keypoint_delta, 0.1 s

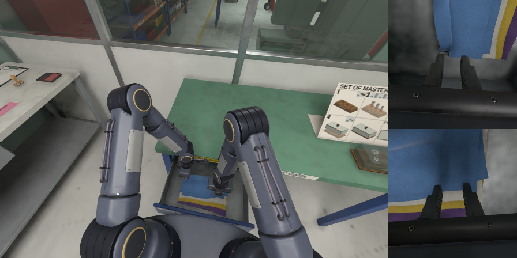R 121 848 286, 0 100 0, 98 0 -18, 30. L -33 799 362, 0 100 0, -20 0 -98, 24. Base. Head 10 50. Camera 1586, 0 77 64, 100 0 0

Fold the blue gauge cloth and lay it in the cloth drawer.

R500504500 L500500500 B500500500
